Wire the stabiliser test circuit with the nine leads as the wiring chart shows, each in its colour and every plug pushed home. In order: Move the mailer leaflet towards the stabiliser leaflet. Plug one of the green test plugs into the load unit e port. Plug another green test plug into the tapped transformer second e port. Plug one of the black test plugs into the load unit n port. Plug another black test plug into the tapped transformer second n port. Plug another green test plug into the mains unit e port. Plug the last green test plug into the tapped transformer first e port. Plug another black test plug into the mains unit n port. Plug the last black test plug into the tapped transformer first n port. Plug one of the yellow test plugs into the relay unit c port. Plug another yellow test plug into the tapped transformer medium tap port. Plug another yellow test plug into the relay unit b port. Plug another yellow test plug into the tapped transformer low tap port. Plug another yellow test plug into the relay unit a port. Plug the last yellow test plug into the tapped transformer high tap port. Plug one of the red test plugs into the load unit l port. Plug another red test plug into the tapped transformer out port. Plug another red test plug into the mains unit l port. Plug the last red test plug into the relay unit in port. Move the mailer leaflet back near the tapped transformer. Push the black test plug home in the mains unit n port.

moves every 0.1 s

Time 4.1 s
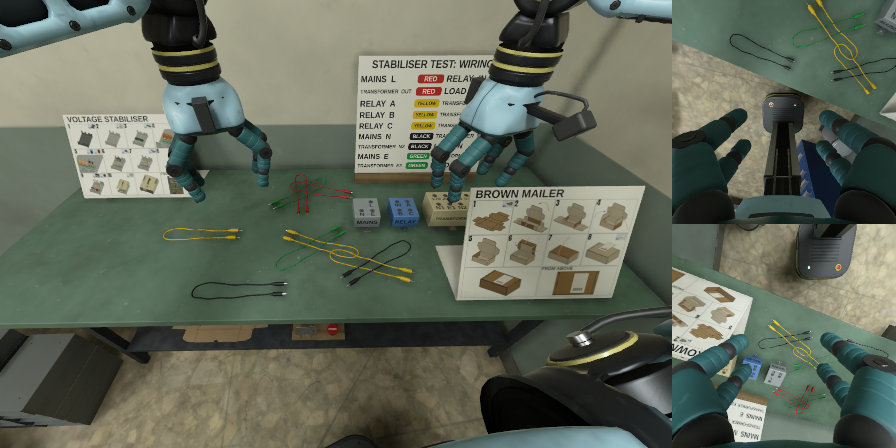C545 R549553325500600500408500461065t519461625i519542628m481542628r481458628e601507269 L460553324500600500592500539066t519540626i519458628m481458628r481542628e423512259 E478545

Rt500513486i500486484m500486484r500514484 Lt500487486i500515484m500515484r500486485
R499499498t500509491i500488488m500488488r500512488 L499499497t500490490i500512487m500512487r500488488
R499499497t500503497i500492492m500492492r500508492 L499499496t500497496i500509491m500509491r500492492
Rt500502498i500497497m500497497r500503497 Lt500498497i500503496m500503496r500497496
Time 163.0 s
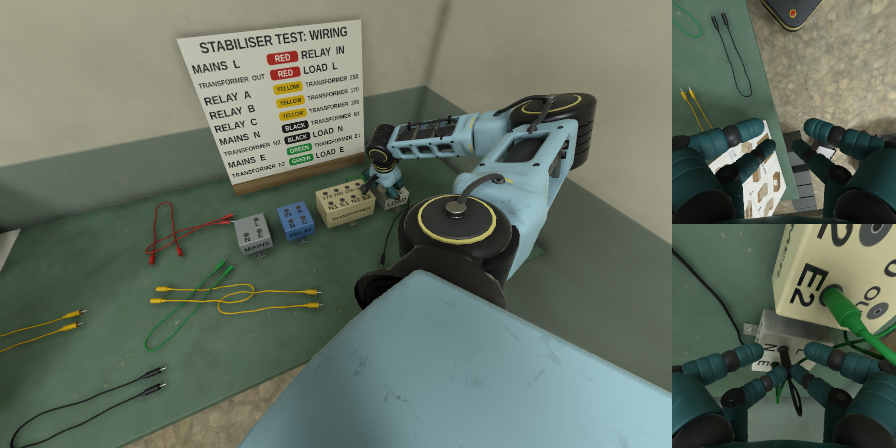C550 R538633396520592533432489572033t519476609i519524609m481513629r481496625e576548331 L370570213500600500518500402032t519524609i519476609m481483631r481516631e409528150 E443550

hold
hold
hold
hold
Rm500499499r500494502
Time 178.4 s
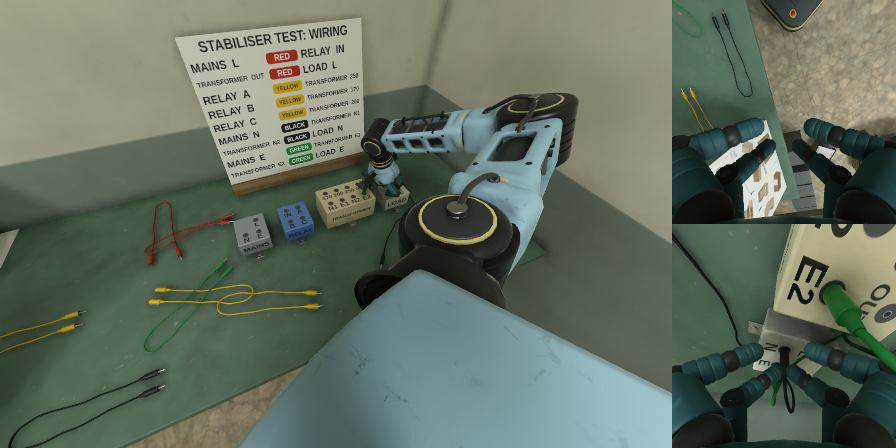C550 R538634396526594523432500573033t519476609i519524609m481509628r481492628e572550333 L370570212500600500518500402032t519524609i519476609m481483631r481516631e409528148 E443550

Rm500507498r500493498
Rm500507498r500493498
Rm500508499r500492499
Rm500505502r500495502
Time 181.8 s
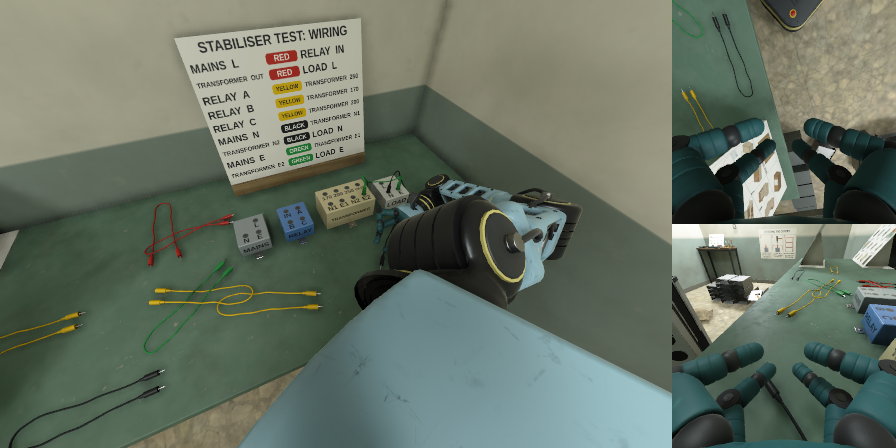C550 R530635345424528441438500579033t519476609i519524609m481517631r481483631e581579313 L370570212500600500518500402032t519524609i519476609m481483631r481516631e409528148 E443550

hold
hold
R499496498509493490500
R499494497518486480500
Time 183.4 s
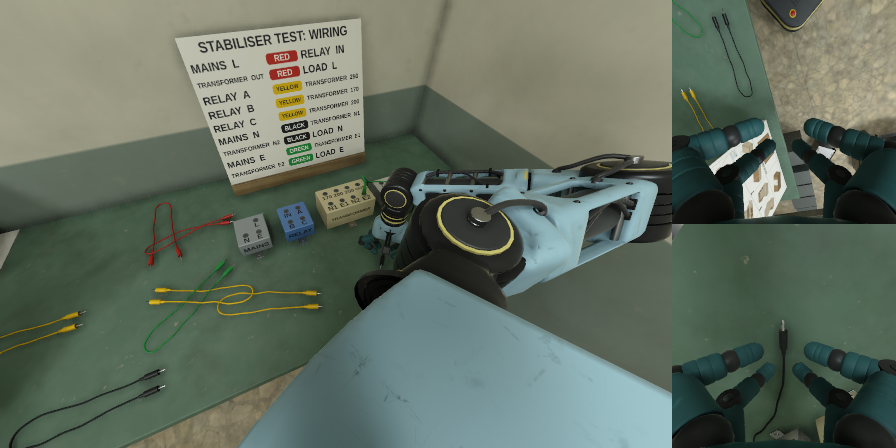C550 R532642341500600499404500527033t519476609i519524609m481517631r481483631e592556305 L370570212500600500518500402032t519524609i519476609m481483631r481516631e409528148 E443550

R501505499503498499500
hold
hold
hold
R499508491e499496504
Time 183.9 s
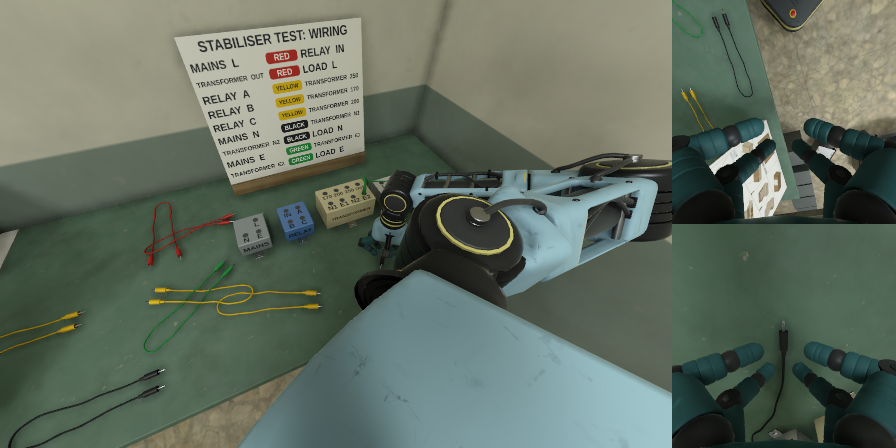C550 R532642341500600500403500525033t519476609i519524609m481517631r481483631e591556305 L370570212500600500518500402032t519524609i519476609m481483631r481516631e409528148 E443550

R498516484e497492509
R498520484e496491512
R499519489500499501500e495496511
R500513495
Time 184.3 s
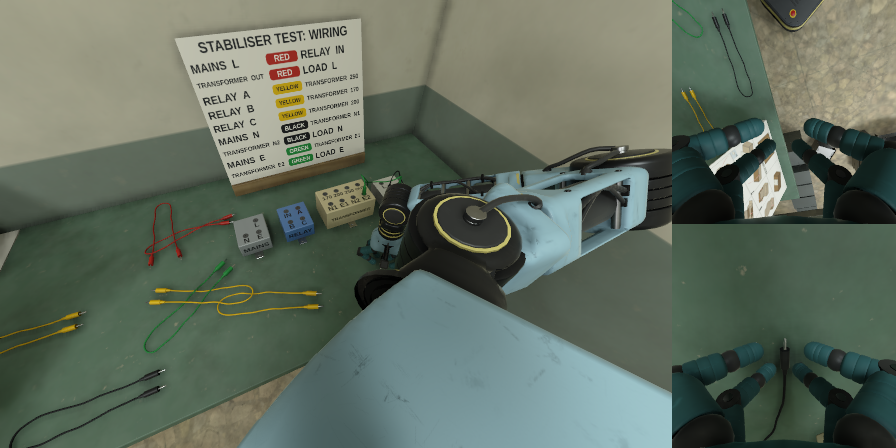C550 R531648337500600500403500525033t519476609i519524609m481517631r481483631e590554309 L370571212500600500518500402032t519524609i519476609m481483631r481516631e409528148 E443550

hold
R501502499500500500500
hold
Rr500499500
hold
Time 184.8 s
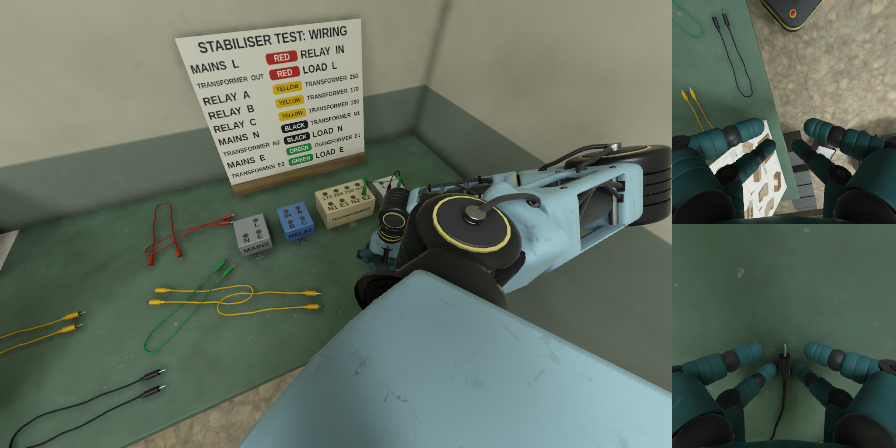C550 R531650337500600500403500525033t519476609i519524609m481517631r481484631e590554310 L370571212500600500518500402032t519524609i519476609m481483631r481516631e409528148 E443550

Rm500492500r500508500
Rm500485495r500515495
hold
Rm500492497r500508497
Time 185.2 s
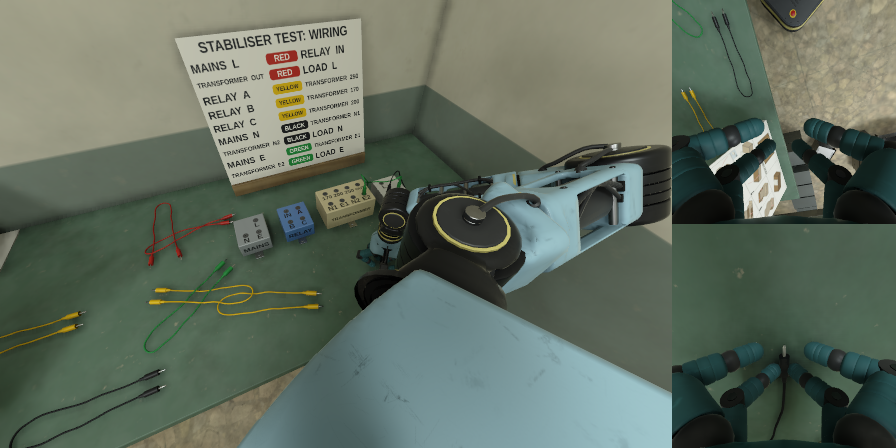C550 R531650337500600500403500525033t519476609i519524609m481511630r481489630e590554310 L370571212500600500518500402032t519524609i519476609m481483631r481516631e409528148 E443550

hold
hold
hold
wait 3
R500489501500502500500
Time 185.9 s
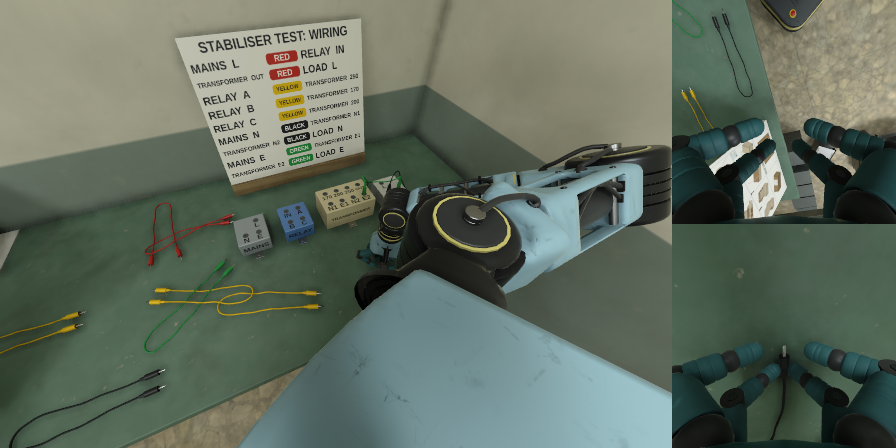C550 R531650337500600500403500525033t519476609i519524609m481512630r481489630e590554310 L370571212500600500518500402032t519524609i519476609m481483631r481516631e409528148 E443550

R499479503500507500500
R497476511500519500500e503503493
R497481518500533500500e500509498
R501489525500543500500e498514501
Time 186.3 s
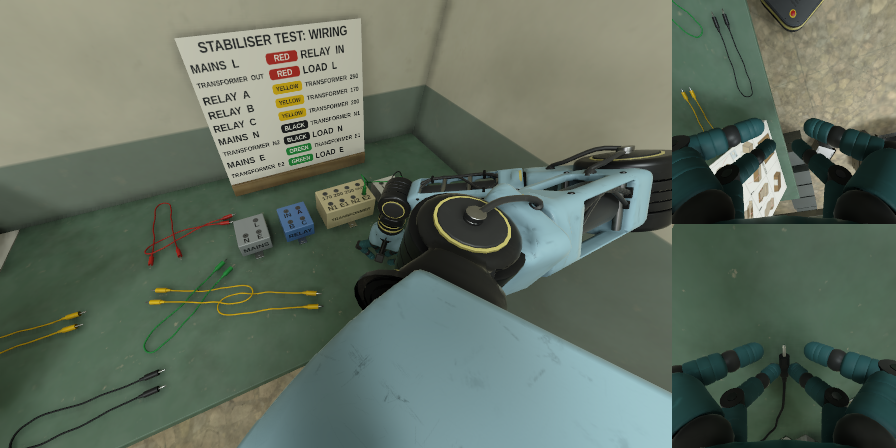C550 R530644340500600500409500541033t519476609i519524609m481512630r481489630e591555308 L370570212500600500518500402032t519524609i519476609m481483631r481516631e409528148 E443550

R505494529500547500500e498514502
R506498529500549501500e497513503
R502499526501550501500e496511506
R492499518501550500500e492513512
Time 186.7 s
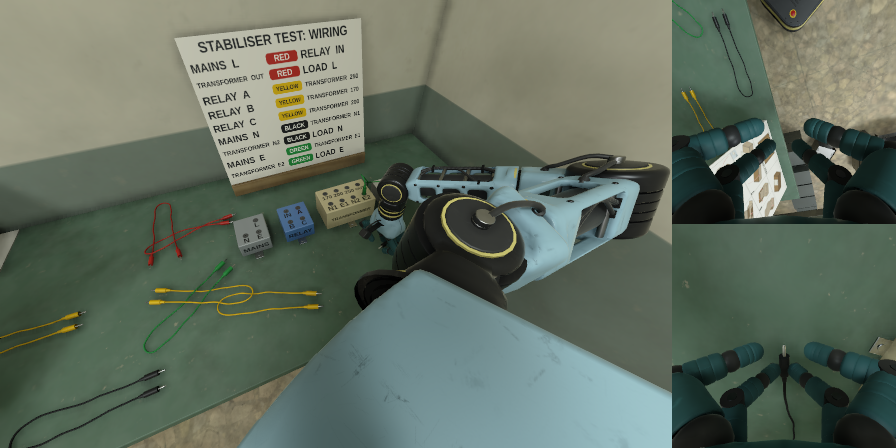C550 R531643349500600499441500581033t519476609i519524609m481512630r481489630e590559309 L370570212500600500518500402032t519524609i519476609m481483631r481516631e409528148 E443550

R481500511501547500500
R475507506
R475514504501513500500e484498529
R485518504500494500500e485489528
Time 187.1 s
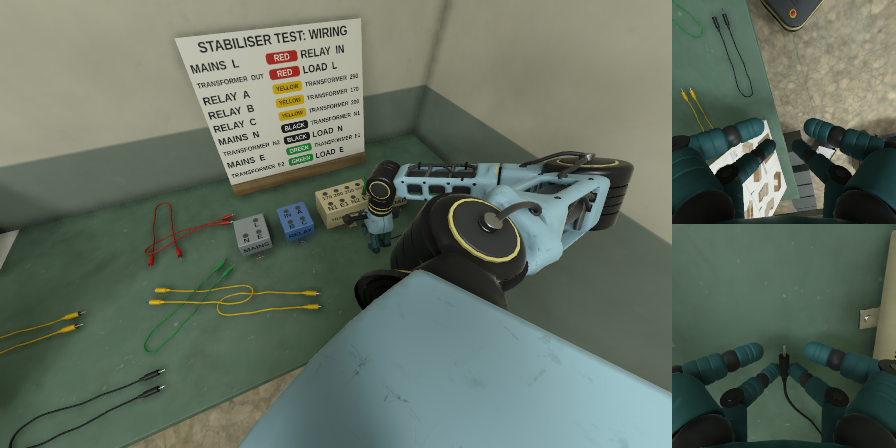C550 R525644352500600500477500597033t519476609i519524609m481512630r481489630e586561316 L370570212500600500518500402032t519524609i519476609m481483631r481516631e409528148 E443550

R496518504500482500500e488482523
R503512503500482501500e492485514
Re496490507
hold
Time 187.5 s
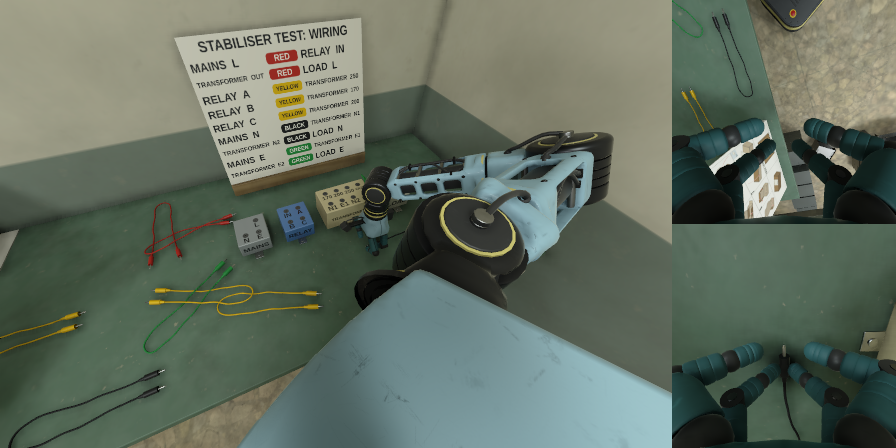C550 R524649353500600500463500593033t519476609i519524609m481512630r481489630e583557321 L370570212500600500518500402032t519524609i519476609m481483631r481516631e409528147 E443550

R501500499
hold
hold
Rm500504500r500495500
Rm500506500r500491500
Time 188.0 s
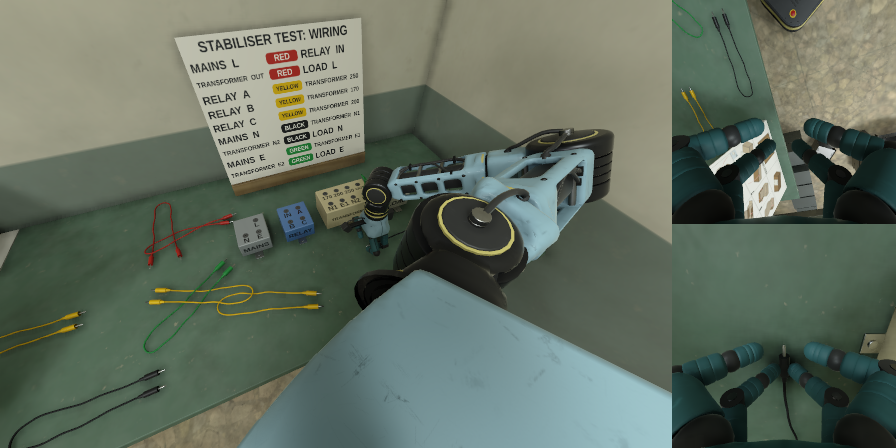C550 R524649353500600500460500592033t519476609i519524609m481512630r481488630e583556321 L370570212500600500518500402032t519524609i519476609m481483631r481516631e409528148 E443550

Rm500509500r500492499
Rm500505500
Rm500500501r500500501
Rm500497500r500503501
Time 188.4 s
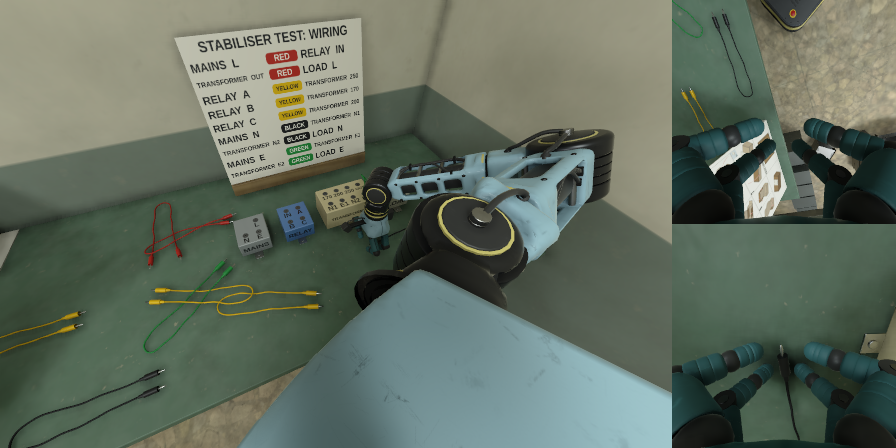C550 R524649353500600500460500592033t519476609i519524609m481519630r481481630e583556321 L370570212500600500518500402032t519524609i519476609m481483631r481516631e409528148 E443550

hold
Rm500498500
hold
hold
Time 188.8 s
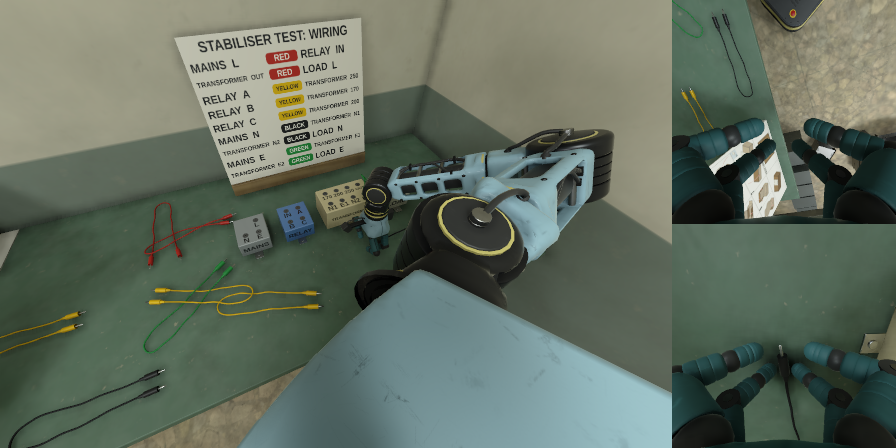C550 R524649353500600500460500592033t519476609i519524609m481516631r481484631e583556321 L370570212500600500518500402032t519524609i519476609m481483631r481516631e409528148 E443550

hold
hold
hold
hold
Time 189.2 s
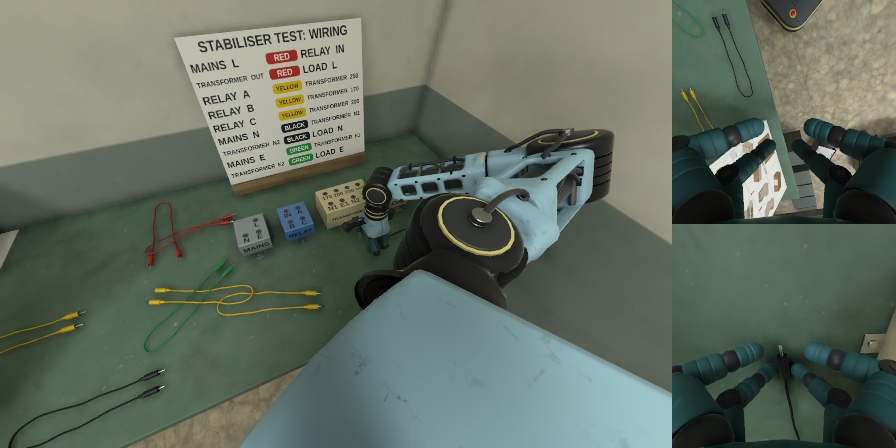C550 R524649353500600500460500592033t519476609i519524609m481516631r481484631e583556321 L370570212500600500518500402032t519524609i519476609m481483631r481516631e409528148 E443550

hold
hold
hold
hold
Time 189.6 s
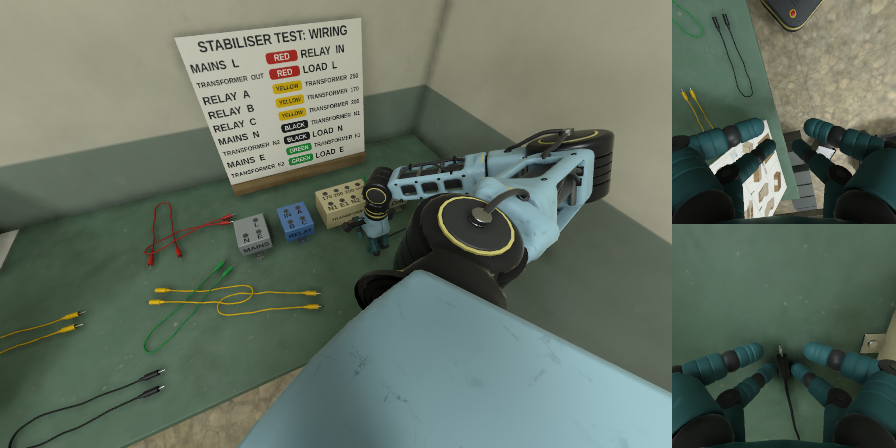C550 R524649353500600500460500592033t519476609i519524609m481516631r481484631e583556321 L370570212500600500518500402032t519524609i519476609m481483631r481516631e409528148 E443550

R501499499499500502500
R503497499494498513500
R505495500488497525500e517509472
R509494502484496535500e518518466
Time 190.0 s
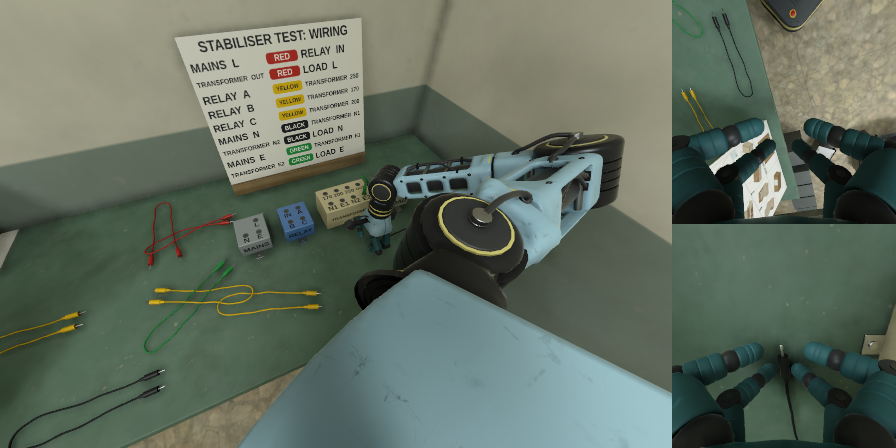C550 R524649353490599494459501591033t519476609i519524609m481516631r481484631e585557318 L370570212500600500518500402032t519524609i519476609m481483631r481516631e409528148 E443550

R511494505482496540500e513527469
R512496506481496543500e504535479
R512497507481496544500e495540491
R512499507480497544500e485544503
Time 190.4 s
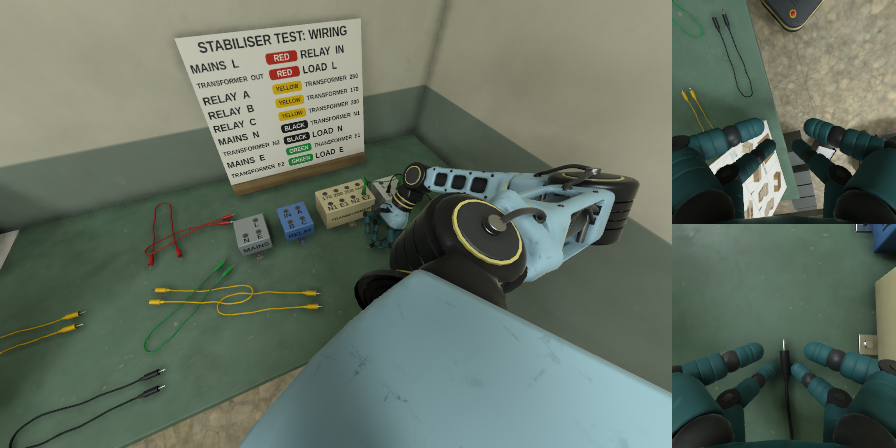C550 R527647354451583473454502589033t519476609i519524609m481515631r481484631e588566310 L370570212500600500518500402032t519524609i519476609m481483631r481516631e409528148 E443550

R513500508480498543500m500500501e474552511
R513502509481499541500e460566512
R512504508481499539500m500502502e442571517
R506504502485499530500e446557517
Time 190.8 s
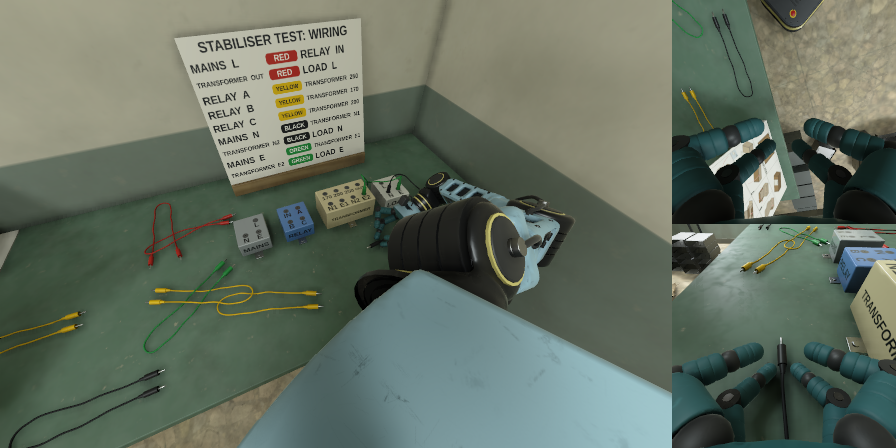C550 R531646357421546458453499588033t519476609i519524609m481515631r481484631e577585313 L370570212500600500518500402032t519524609i519476609m481483631r481516631e409528148 E443550

Rm500503501
Rm500502500r500501501
R499501496497499502500m500501499
Rm500500498r500501502
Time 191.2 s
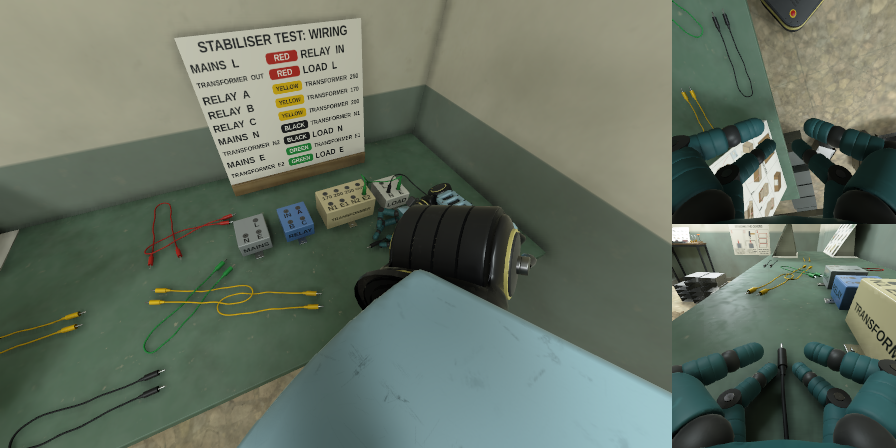C550 R531647357416529455452499588033t519476609i519524609m481517632r481485631e568593316 L370570212500600500518500402032t519524609i519476609m481483631r481516631e409528148 E443550

Rm500498497
Rm500496497r500498501
Rm500496498r500497500
R501501499500499499500m500499501r500495499
R501501500499497499500m500501502r500494499
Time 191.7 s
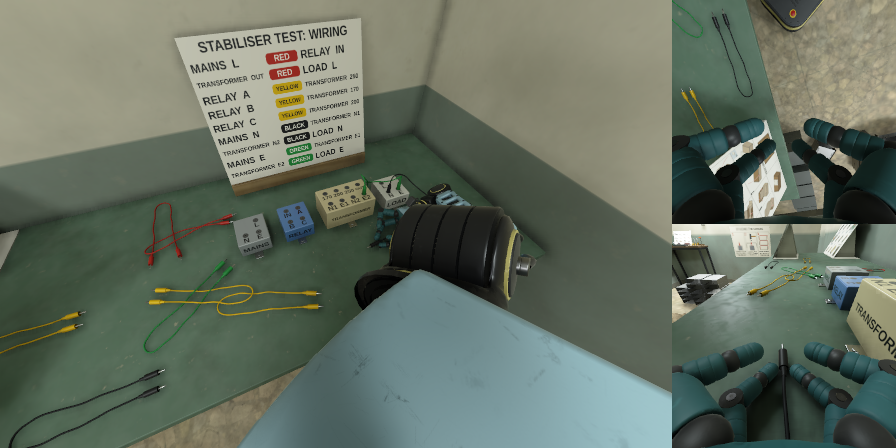C550 R531647357416528454452500588033t519476609i519524609m481514629r481486631e568593316 L370570212500600500518500402032t519524609i519476609m481483631r481516631e409528148 E443550

Rr500494499
Rm500502502r500494500
Rm500503502
R501500499m500504503r500500501
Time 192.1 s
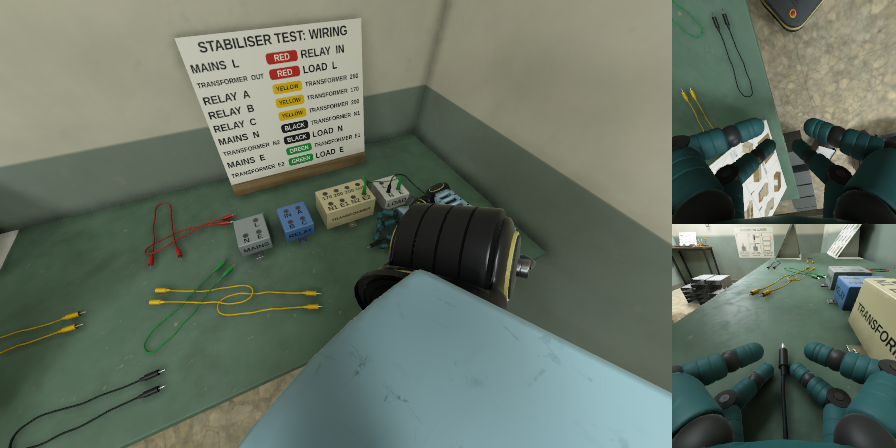C550 R531647357417528452450500587033t519476609i519524609m481514631r481480630e566594318 L370570212500600500518500402032t519524609i519476609m481483631r481516631e409528148 E443550

Rm500505503r500504502
Rm500506502r500507502
Rr500507502
R500500500500500500500m500505499r500509500
